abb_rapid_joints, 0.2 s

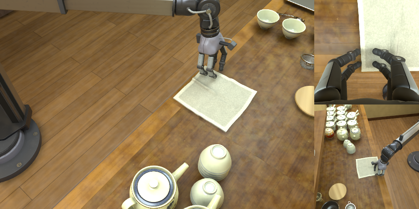R joints -80 310 310 -8 -78 124, 286 1127 21, 17 18 -97, 73 -68 0, 27, tips 18 -21 147, 18 22 147, -18 22 146, -18 -22 147. Torso joints 789. Camera 1017 854 791, -61 6 -79, 9 100 1
MoveAbsJ [-79.8,310.0,310.0,-8.0,-77.9,123.8], vmax, fine, tool0;
g_MoveTo 27.1;
Set_thumb [18.4,-21.3,146.8];
Set_index [18.4,21.9,146.6];
Set_middle [-18.4,22.4,146.5];
Set_ring [-18.4,-22.3,146.6];
Set_torso [789.4];

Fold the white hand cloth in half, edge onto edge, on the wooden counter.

MoveAbsJ [-79.8,309.5,309.5,-8.0,-77.8,123.7], vmax, fine, tool0;
g_MoveTo 17.8;
Set_thumb [18.4,-15.3,146.8];
Set_index [18.4,16.9,146.6];
Set_middle [-18.4,17.4,146.5];
Set_ring [-18.4,-17.3,146.6];
